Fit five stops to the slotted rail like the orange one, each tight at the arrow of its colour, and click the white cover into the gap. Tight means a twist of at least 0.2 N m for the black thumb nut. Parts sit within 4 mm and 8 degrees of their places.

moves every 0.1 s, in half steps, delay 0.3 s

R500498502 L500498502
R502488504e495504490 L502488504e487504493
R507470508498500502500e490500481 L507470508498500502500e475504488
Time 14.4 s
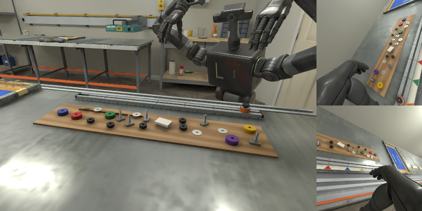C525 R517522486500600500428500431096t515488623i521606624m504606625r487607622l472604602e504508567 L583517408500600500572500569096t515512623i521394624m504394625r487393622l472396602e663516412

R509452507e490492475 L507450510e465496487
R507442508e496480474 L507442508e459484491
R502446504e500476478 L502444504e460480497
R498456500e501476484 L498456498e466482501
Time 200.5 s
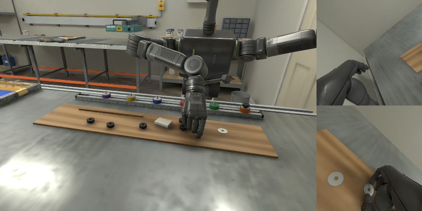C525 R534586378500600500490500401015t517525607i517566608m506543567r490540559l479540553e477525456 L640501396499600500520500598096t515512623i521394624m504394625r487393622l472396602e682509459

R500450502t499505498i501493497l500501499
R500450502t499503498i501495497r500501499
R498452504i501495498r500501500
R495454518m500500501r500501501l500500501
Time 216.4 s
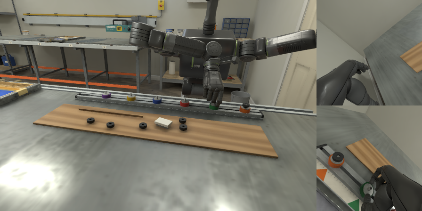C525 R558578421500600500498500400017t517524607i518568608m506545563r490543556l478542551e481515457 L640501396499600500520500598096t515512623i521394624m504394625r487393622l472396602e682509459

Rm500500506r500499503l500499503
Rm500501504r500500502l500500503
Rr500500502l500500502
Rm500500502
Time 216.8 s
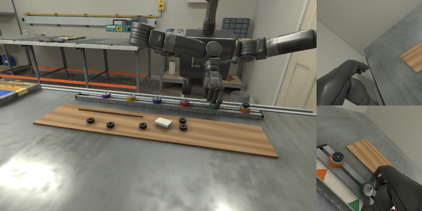C525 R558578421500600500498500400025t516518607i517575608m506543571r490540562l478540556e481515457 L640501396499600500520500598096t515512623i521394624m504394625r487393622l472396602e682509459

Rr500500502
Rr500500502l501500501
Rr500500502
R498494502r500500502
R498474502l500499501
R498452502
R498444502
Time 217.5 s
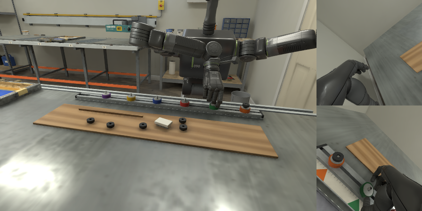C525 R558578421500600500498500400026t516518607i517575608m506543574r490540565l479540559e481515457 L640501396499600500520500598096t515512623i521394624m504394625r487393622l472396602e682509459

R498452502
R498470500
R498486500
hold
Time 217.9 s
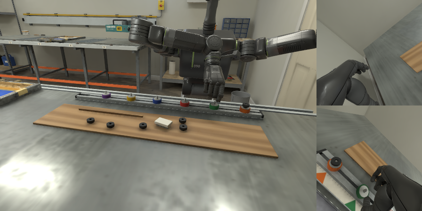C525 R558570421500600500498500400026t516518607i517575608m506543574r490540566l478539559e480510459 L640501396499600500520500598096t515512623i521394624m504394625r487393622l472396602e682509459

hold
hold
Ri499501501
Rt501496507i500507509m499501510
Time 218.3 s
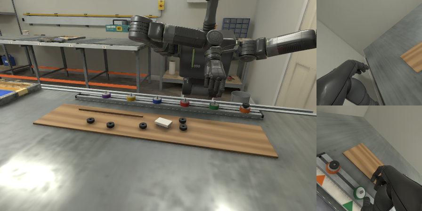C525 R558567421500600500498500400026t516518607i516575608m506543574r490540566l478539559e480509459 L640501396499600500520500598096t515512623i521394624m504394625r487393622l472396602e682509459

Rt502487515i502518516m498512532
Rt501477516i505525514m499541547
Rt499474509i505520507m500554538
Rt500482502i505509502m502549519
Rt498492499i504504499m502528503
Rm501512499
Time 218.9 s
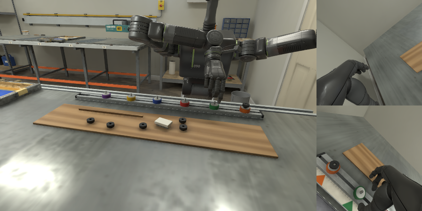C525 R558567421500600500498500400078t517496624i520602625m505578622r490540566l478539559e480509459 L640501396499600500520500598096t515512623i521394624m504394625r487393622l472396602e682509459

Rm500505499
R496490498500502498500t499504501i500492501m500494500
R487476489500506498500t499510501i500486501m500488500e496488506
R470472472500514500500t500514501i500485501m500487500e491482511
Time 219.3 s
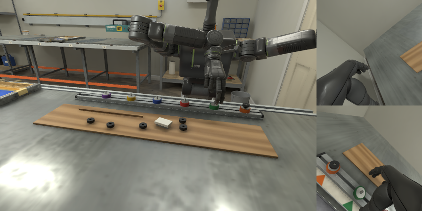C525 R558567421500600500498500400096t516488623i524605624m506606625r490540566l478539559e480509459 L640501396499600500520500598096t515512623i521394624m504394625r487393622l472396602e682509459

R450480454500522500500t500512500i500487500m500488500
R435490437500530500500t500511500i500487500m500488500
R428498429500534500500t500512500i500495500m500488500
R428500425500536500500t500506500i500495500m500495500
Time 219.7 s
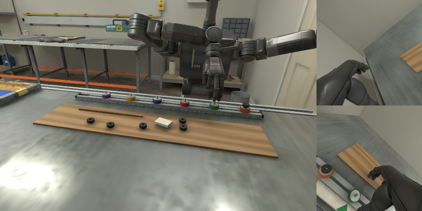C525 R553563415500600500489500401073t515502625i524589625m506592625r490540566l478539559e478507461 L640501396499600500520500598096t515512623i521394624m504394625r487393622l472396602e682509459

R426500427500536500500t500504500i500497500m500495500
R428498429498534500500t500503500
R428496429498534502500t499500500i500499500m500499500
R435502435498532502500t500505500i500497500m500498500r500500499l500500499
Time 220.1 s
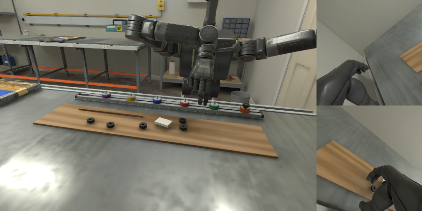C525 R539564400501600501465501406055t515511625i524580625m506582625r490540566l478539559e476509461 L640502396500600500520500598096t515512623i521394624m504394625r487393622l472396602e682509459

R444512444498528500500t500500499i500499500m500500501r499500500l501500500
R459524461498520500500t500506500i500497500m500497500r500500499
R478528480t500501500i500501500m500499500r500500501
R492524495t500500501m500500499
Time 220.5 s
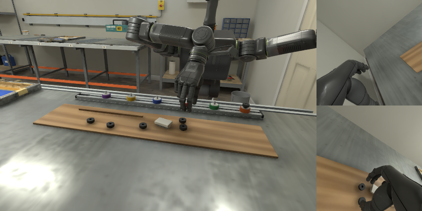C525 R525565386500600500445501417048t515515624i524578625m506579625r490540566l479539559e478512459 L640501396499600500520500598096t515512623i521394624m504394625r487393622l472396602e682509459

R498512502t500498500m500501500
hold
R500498502500502500500
R498498502
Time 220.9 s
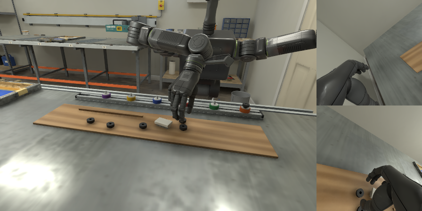C525 R523570383500600500442500419048t515515625i524578625m506579625r490540566l479539559e479515458 L640501396499600500520500598096t515512623i521394624m504394625r487393622l472396602e682509459

hold
hold
hold
R500512502t500505500i500495500m500495500
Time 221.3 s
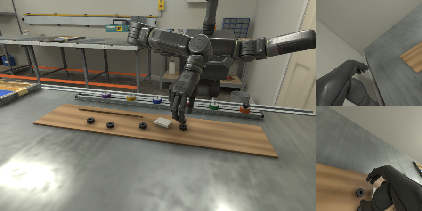C525 R523570383500600500441500419049t515515624i524578625m506579625r490540566l479539559e479515458 L640501396499600500520500598096t515512623i521394624m504394625r487393622l472396602e682509459

R500530502
R500542502t500505500i500495500m500495500
R498538502t500504500i500495500m500495500
R498532502t500504500i500495500m500495500
R498526502t500504500i500495500m500495500
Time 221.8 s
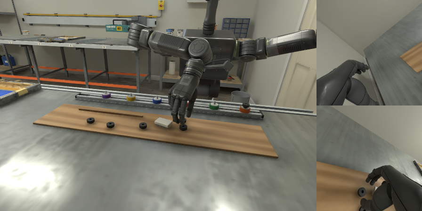C525 R523575383500600500441500419040t515519624i524574625m506574625r490540566l479539559e479517457 L640501396499600500520500598096t515512623i521394624m504394625r487393622l472396602e682509459

R498514502t500504500i500495500m500495500
Rt500504500i500495500m500495500
R500498502t500504500i500495500m500495500
Rt500505500i500495500m500495500
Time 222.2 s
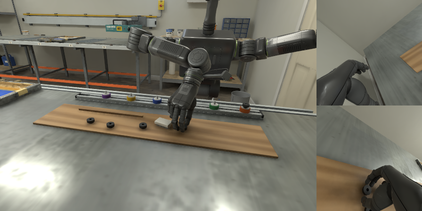C525 R523581383500600500441500419029t515523624i524568625m506568625r490540566l479539559e479520457 L640501396500600500520500598096t515512623i521394624m504394625r487393622l472396602e682509459

Rt500505500i500495500m500495500
R498498502t499500500i500495500m500499500
Rt500504499i499499499m500498499r500500499
Rt501509498i499498499m500496498r500500498l500500498
